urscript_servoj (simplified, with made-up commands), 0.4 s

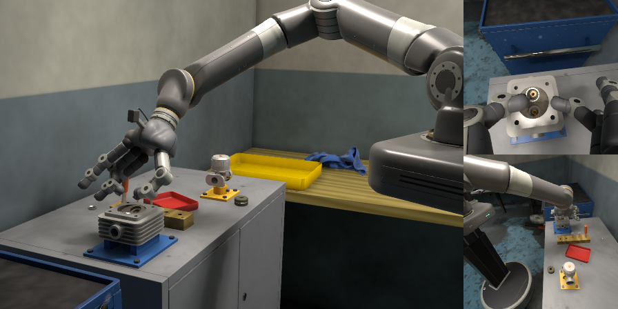R joints 19 68 58 90 -26 47 0, 580 374 116, -18 65 -74, 97 23 -4, 33, tips 0 -31 159, 30 97 176, 0 25 161, -30 103 173. Torso joints 886. Camera -292 917 436, 70 -68 -22, -69 -72 2
servoj([0.3230, 1.1802, 1.0054, 1.5758, -0.4498, 0.8192, -0.0074])
rq_move(200)
set_thumb([0.000, -0.031, 0.159])
set_index([0.030, 0.097, 0.176])
set_middle([0.000, 0.025, 0.161])
set_ring([-0.030, 0.103, 0.173])
set_torso([0.886])

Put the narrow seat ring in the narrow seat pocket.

servoj([0.2007, 1.1063, 0.8620, 1.3940, -0.4418, 0.9033, 0.1897])
rq_move(207)
set_thumb([0.000, -0.027, 0.158])
set_index([0.030, 0.123, 0.158])
set_middle([0.000, 0.025, 0.160])
set_ring([-0.030, 0.123, 0.158])
